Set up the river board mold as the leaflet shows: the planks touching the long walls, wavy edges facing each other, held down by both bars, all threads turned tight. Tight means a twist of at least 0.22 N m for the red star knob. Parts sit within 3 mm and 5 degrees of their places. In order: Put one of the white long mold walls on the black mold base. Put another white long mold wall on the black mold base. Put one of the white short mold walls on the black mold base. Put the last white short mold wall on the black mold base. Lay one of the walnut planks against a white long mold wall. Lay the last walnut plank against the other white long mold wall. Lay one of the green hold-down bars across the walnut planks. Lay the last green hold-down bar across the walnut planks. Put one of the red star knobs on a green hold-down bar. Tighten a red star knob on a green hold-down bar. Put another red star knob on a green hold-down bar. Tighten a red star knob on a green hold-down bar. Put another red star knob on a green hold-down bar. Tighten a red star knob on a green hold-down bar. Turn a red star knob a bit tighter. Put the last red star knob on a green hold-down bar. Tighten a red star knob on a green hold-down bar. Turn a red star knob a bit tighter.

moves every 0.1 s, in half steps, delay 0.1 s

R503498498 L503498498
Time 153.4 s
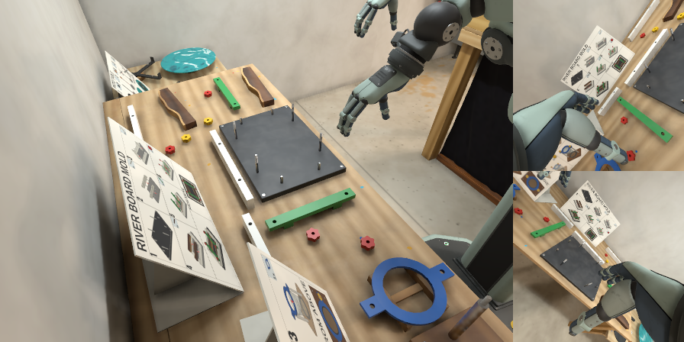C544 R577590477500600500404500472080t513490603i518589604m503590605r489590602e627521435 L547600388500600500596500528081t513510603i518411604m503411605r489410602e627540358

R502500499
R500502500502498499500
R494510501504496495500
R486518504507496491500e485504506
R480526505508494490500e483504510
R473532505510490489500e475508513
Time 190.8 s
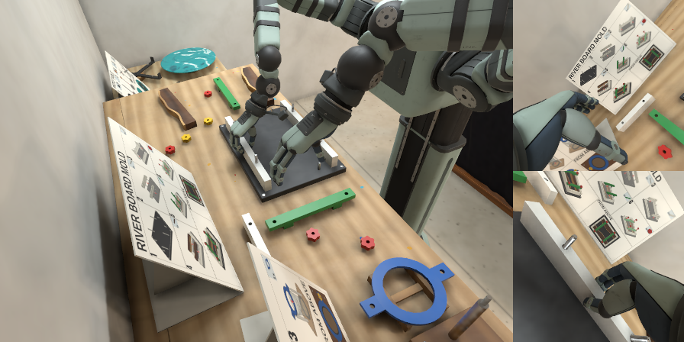C544 R480659444500600502413501450014t513524604i518551605m503550605r489548602e503563506 L512606364500600500592500538081t513510603i518411604m503411605r489410602e596540351

hold
hold
R503500501
R501500502
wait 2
R502502503t499514496i499493498m501497499r501497499
Rt499500500i500500501m500499500r500500501
Rt500499500i500501500m500501500r500501500
hold
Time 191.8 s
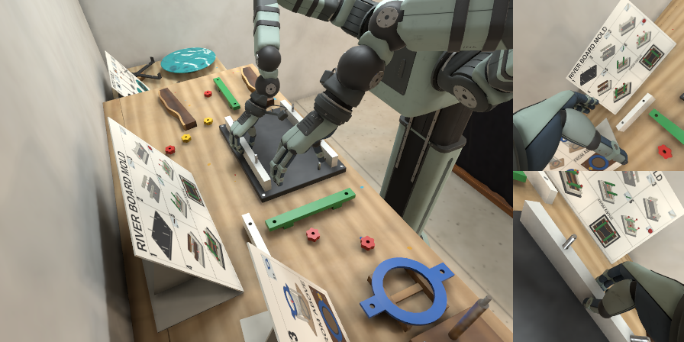C544 R480659444500600501413500450017t513522605i518553606m503551606r489549603e503563506 L512606364500600500592500538081t513510603i518411604m503411605r489410602e596540351

Rt500500499i500501499m500501499r500501499
R503500501t500499500m500502500r500501500
Rt500496500i500505500m500506500r500505500
Ri500506500m500506500r500508500
Rt500499500i500504500
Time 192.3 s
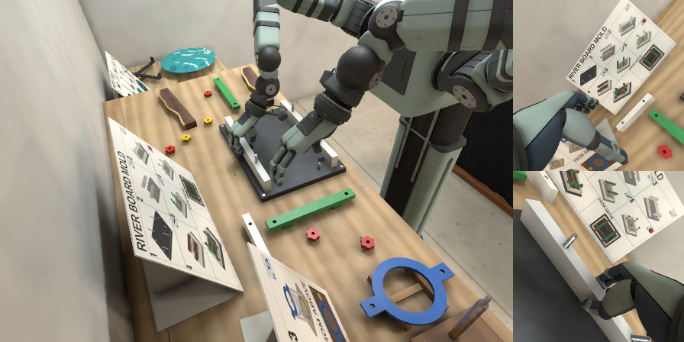C544 R480660444500600502413501450025t513519604i518557605m503556605r489554602e502564506 L512606364500600500592500538081t513510603i518411604m503411605r489410602e596540351

Rt500501500i500501500
Rt500502500
hold
hold
R501476502 L503482498t500497501i500503501m500503500r500504500
R502450503e512474516 L509470492t500494501i500507501m500507500r500507500
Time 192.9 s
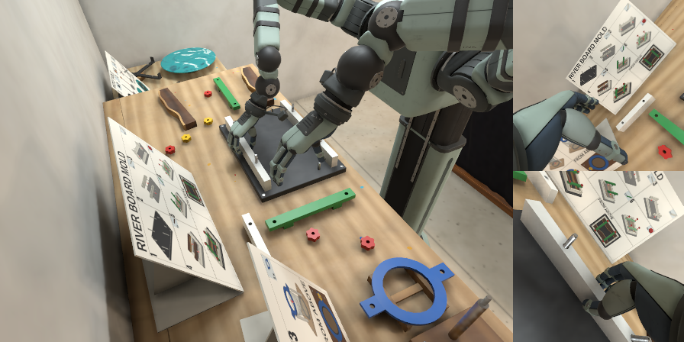C544 R480658444500600502413501450025t513520604i518558605m503558605r489558602e503562506 L512605364500600500593500538081t513510603i518412604m503411605r489411602e597539351

R501426509e520462530 L521476473501500497500t500490501i500510501m500510500r500510500
R494414522 L533492450501502495500t500489500i500510500m500511500r500510500
R483416545 L543512431503502494500t500489500i500510500m500511500r500511500
R473428569500500500500 L548528423502502492500t500489500i500510500m500511500r500511500
R467450589 L549538422502502492500t500489500i500511500m500511500r500511500
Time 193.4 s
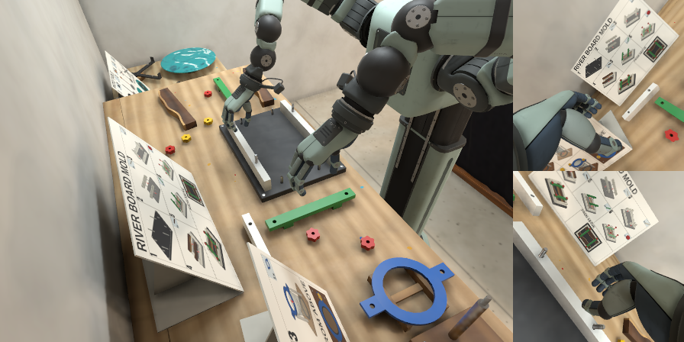C544 R477638453500600501413500450025t513520604i518558605m503558605r489558602e511553522 L521605350505600502593495537054t513494605i518428606m503427605r490427602e607545345

R460466602 L548540423502502492500t500495500i500504500m500505500r500505500
R458476606 L549542425502502492500t500496500i500504500m500505500r500504500
R458480606e536542593 L549540425502502492500m500501500
R461482607501502502500e537544583 L549542422502502492500t500490499i500507499m500503499r500502500
R460484605 L550542419502502492500t500499500i500501500m500501500
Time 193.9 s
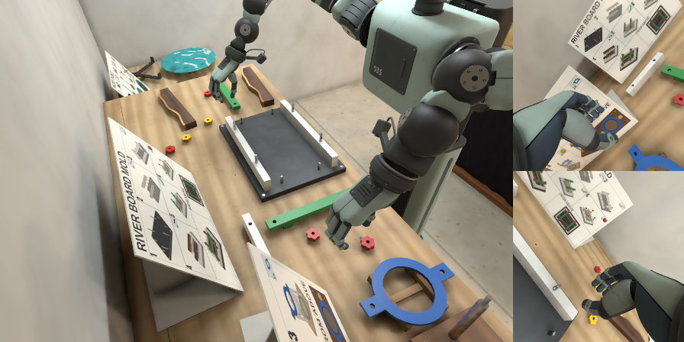C544 R466631480500600500413500450025t513520604i518558605m503558605r489558602e521561548 L533617329512599504593487535038t513486605i518436605m503435605r490434602e617557337

R464484596 L549542422502502492500e520542483
R469486586500500500500 L549542422502502492500t500503500
R477488567 L549542422502502492500
R483492550 L549540422502502492500
R492496526 L549542422502500492500
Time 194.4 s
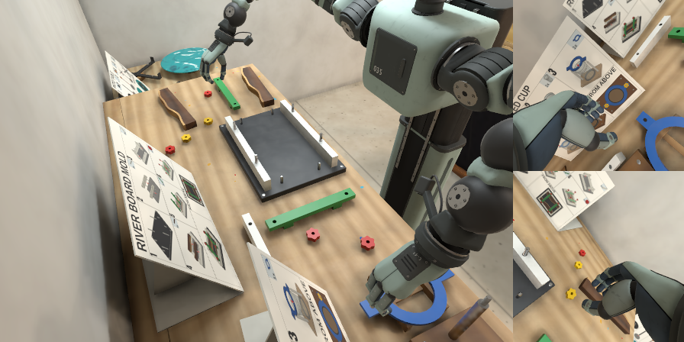C544 R458628500500600500413500450025t513520604i518558605m503558605r489558602e529568558 L547628307520598507592479532038t513486604i518435606m503435605r490435602e622566334

L549542422502500492500
L549542422502502492500
L549540422502502492500
L548542423502502492500
L546542424502502492500
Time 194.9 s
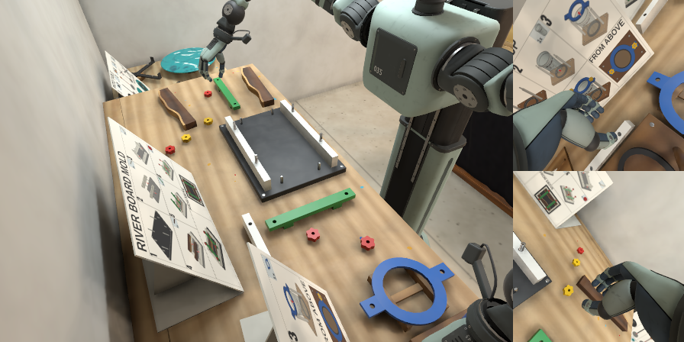C544 R457628501500600500413500450025t513520604i518558605m503558605r489558602e529569558 L560640286528596509591471530038t513486604i518435606m503435605r490435602e616568332

L542540433500502493500
L536538444501500495500
L528534460501500497500
L517528478
L508520490499500498500
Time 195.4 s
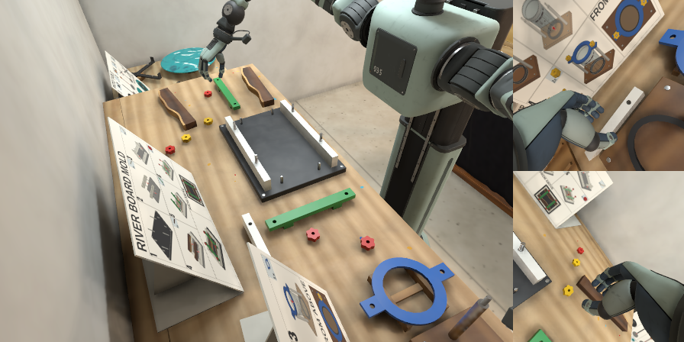C544 R457628500500600500413500450025t513520604i518558605m503558605r489558602e529569558 L568650272532594511590466529038t513486604i518435606m503435605r490435602e606574331

L503512498
L501506502
hold
L504500502
hold
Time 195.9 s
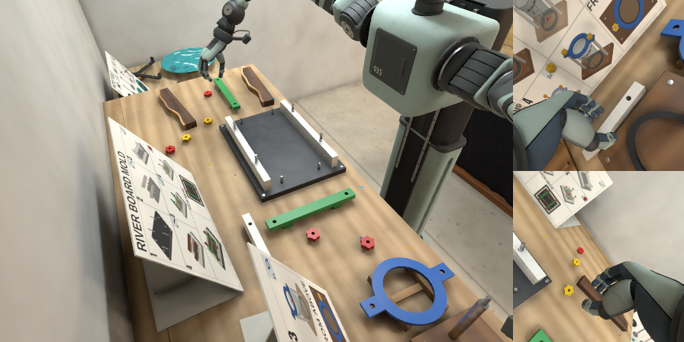C544 R457628501500600500413500450025t513520604i518558605m503558605r489558602e529569558 L568652272533594511589466529038t513486604i518435606m503435605r490435602e605575331

hold
L501498502
L501500502
L498514501
L498532501
L498542501
L500544500t500498500i500502500m500502500r500502500
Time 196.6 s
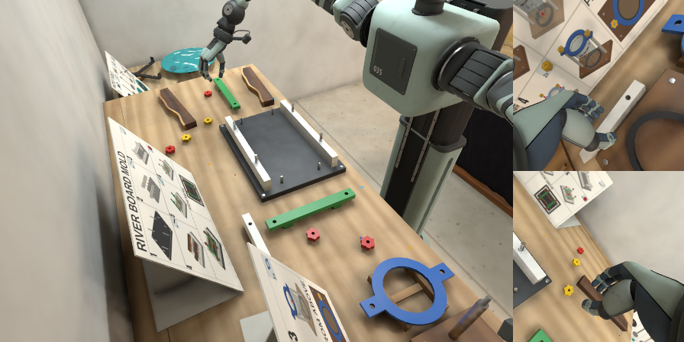C544 R457628501500600500413500450025t513520604i518558605m503558605r489558602e529569558 L568657272533594511589465529038t513486604i518435606m503435605r490435602e603579330

L503536501t500497500m500501500r500503500
L502524503t500490499i500506499m500503499
R502498503 L502510503t500498500i500502500m500502500
Lt500495499i500504499m500502499
L501498502t500503500i500499500m500500501
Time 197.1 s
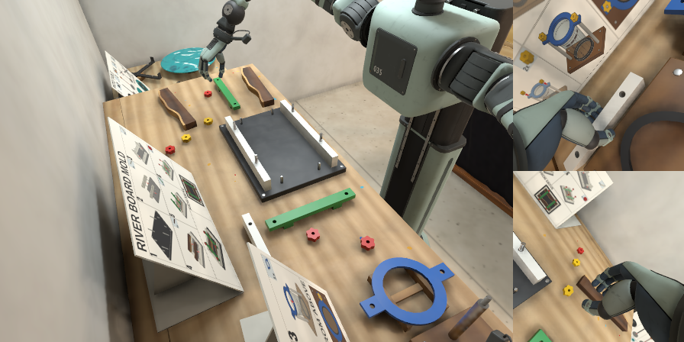C544 R457628501500600500413500450025t513520604i518558605m503558605r489558602e529569558 L568664272533594511589465529029t513480604i518440605m504438605r490437602e603582330

Lt500501500i500501500m500501500r500502500
Lt500498501i500503501m500504501r500505500
Lm500505500r500505500
Li500505500m500505500r500505500
Lt500496500i500507500m500505500r500505500
Lt500495500i500506500m500505500r500505500
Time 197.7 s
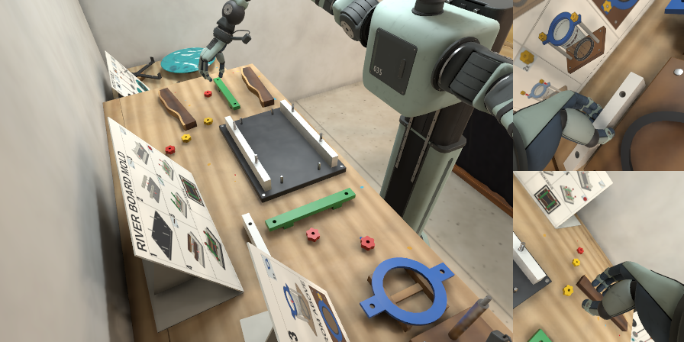C544 R457628501500600500413500450025t513520604i518558605m503558605r489558602e529569558 L568664272533594511589466529022t513478605i518444606m504444605r490443602e603582330

Lt499500500i500501500m500505500r500505500
Li500500499m500506500r500505500
Lt501489497i500509498m500502499r500506500
Lt502478493i499514496m500504498
Lt503471489i499517494m500505496r500504498
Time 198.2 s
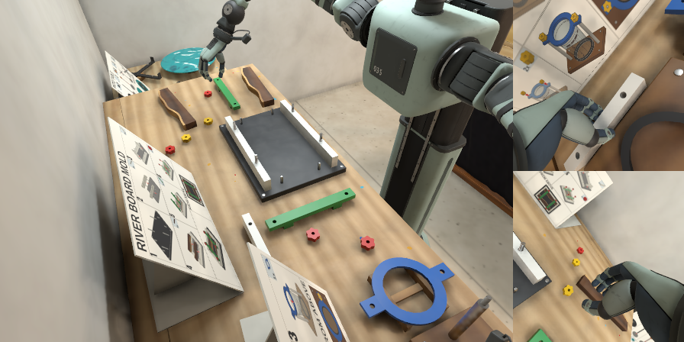C544 R457628501500600500413500450025t513520604i518558605m503558605r489558602e529569558 L568664272533594510589466529018t513478605i518447606m503448606r489451603e603582330

Lm500506497r500505498
hold
Li500517494r501505498
hold
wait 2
L502482503
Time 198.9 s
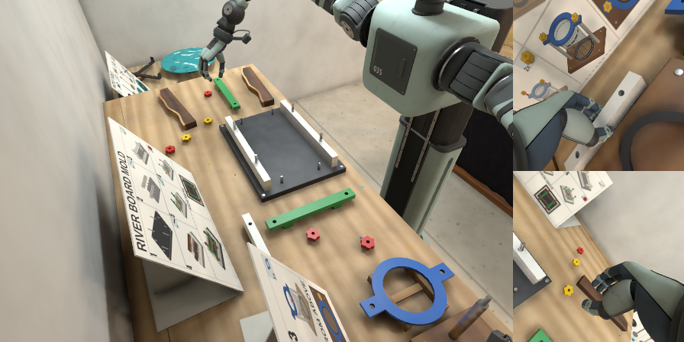C544 R457628501500600500413500450025t513520604i518558605m503558605r489558602e529569558 L568664272533594511589466529015t514476604i519448606m503449605r490451602e603582330

L502462503500502500500
L499440510499504503500
L492428526502508503500
L484432556503516505500e536458506
L477446583503522505500e552468506
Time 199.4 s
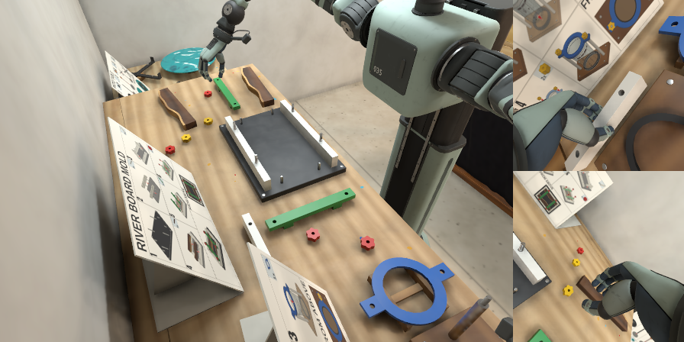C544 R457628501500600500413500450025t513520604i518558605m503558605r489558602e529569558 L567651275531594510591467524015t514476604i519448606m503449605r490451602e609573331

L472464598504528507500
L470480603504530507500t501475490i497518492
L470490606504532507500
L470492606504532507500
L470492606504532507500
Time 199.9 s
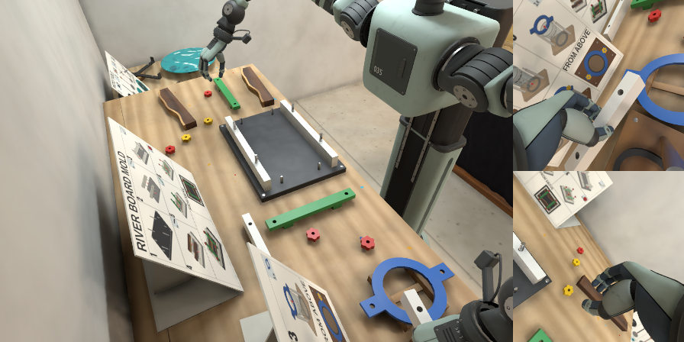C544 R457628501500600500413500450025t513520604i518558605m503558605r489558602e529569558 L558645301527596504596473498015t514476604i516447606m503449605r490452602e622572332

L469494604504530507500
L470494606502532508500
L470494606502532508500e499504498
L470494606504532507500t500475491m501504499
L470494603503532505500
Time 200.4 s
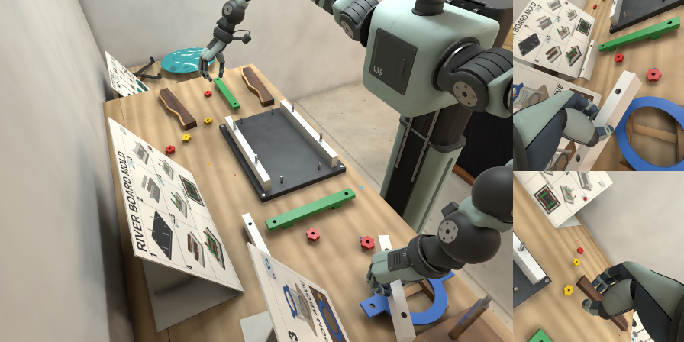C544 R457628501500600500413500450025t513520604i518558605m503558605r489558602e529568558 L549644329522598499593479469015t514475604i515447606m503449605r490452602e623572332

L470494603501532506500
L470494603501530506500
L469494604501530506500t499475490r500503499
L469494604500532504500
L469494604500532504500
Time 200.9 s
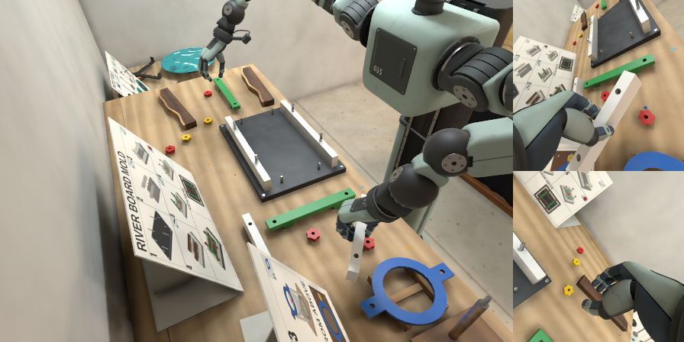C544 R457628501500600500413500450025t513520604i518558605m503558605r489558602e529568558 L540643357516598494581483443015t513476604i515447606m504449605r489452602e612563334

L469494604500532504500e426472516
L470494603500532504500
L470496603499532503500
L470496603499532503500
L469494602499532503500
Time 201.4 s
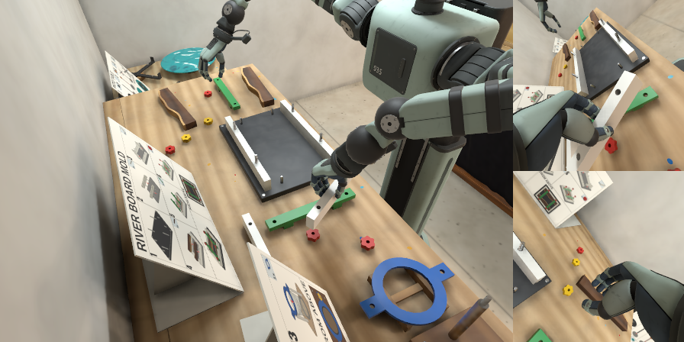C544 R457628501500600500413500450025t513520604i518558605m503558605r489558602e529568558 L531642385512599489560484422015t513475604i515447606m504448605r489452602e590555341

L469494602499532503500
L469496602499532503500
L473502592497528502500e421498556
L479506578497524502500e433504551
L486512555498518501500
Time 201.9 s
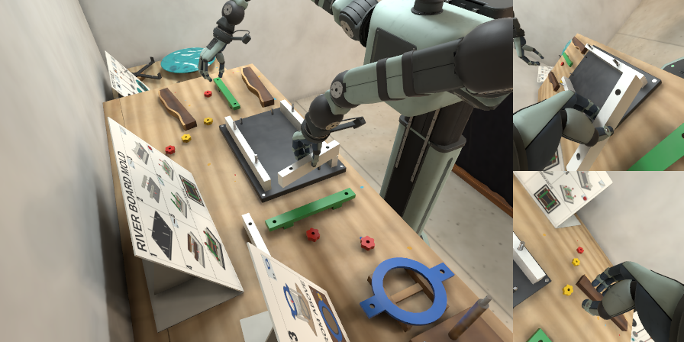C544 R457628501500600500413500450025t513520604i518558605m503558605r489558602e529568558 L523642411506598484536483408015t513475604i515447606m504448605r489451602e568552356

L492516533501510502500
L497516515501504502500t499476491m500505498r501504498
L500510504
L502506499
L502504499
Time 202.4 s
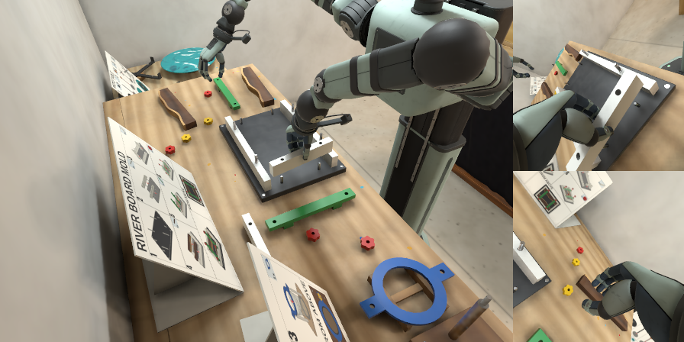C544 R457628501500600500413500450025t513520604i518558605m503558605r489558602e529568558 L521646418505598483530483406015t512476604i515448606m504448605r490451602e563554360

hold
L503498498500502500500
hold
hold
hold
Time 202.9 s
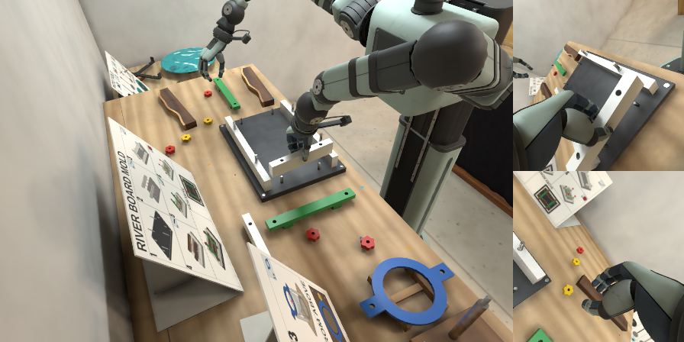C544 R457628501500600500413500450025t513520604i518558605m503558605r489558602e529568558 L521647418505598483529483406015t512476605i515448606m503449605r490451602e563554360

hold
L503500501499502498500
L503504501499504498500
L503504501499506498500
L502504499497506499500
L502506499
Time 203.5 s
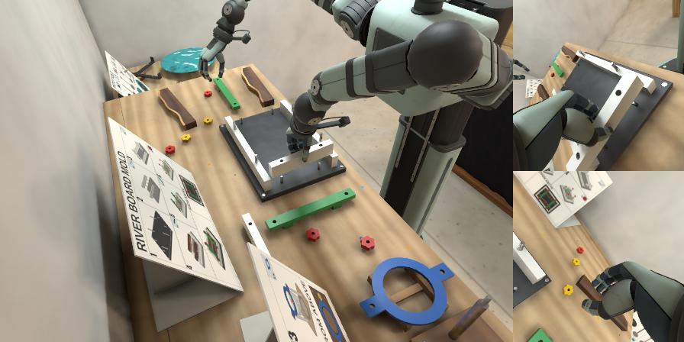C544 R457628501500600500413500450025t513520604i518558605m503558605r489558602e529568558 L520648418505598482525481405015t512476605i515448606m503449605r490451602e561554361

L502508499
L499508498
L498506497
L501504497499500503500
L503504501499500505500
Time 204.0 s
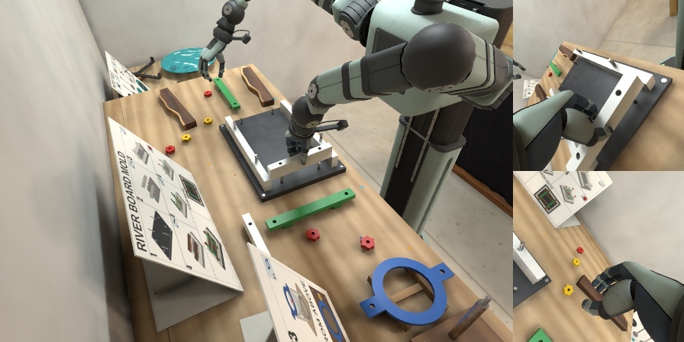C544 R457628501500600500413500450025t513520604i518558605m503558605r489558602e529568558 L520650418505598481525481405015t512476605i515448606m503449605r490451602e560556361

L505504501499500505500
L505504501498500504500
hold
hold
Li502519492m500504498r500503499
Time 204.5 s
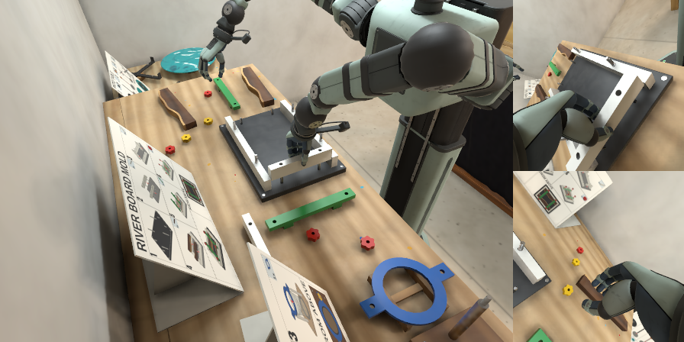C544 R457628501500600500413500450025t513520604i518558605m503558605r489558602e529568558 L520651418502598480525480405015t512476605i515448606m503449605r490451602e560556362

hold
Li500518493
L504502500501500502500t501475490i498514494r500505498
L506508499
L506510499501502502500i499515494r501506498
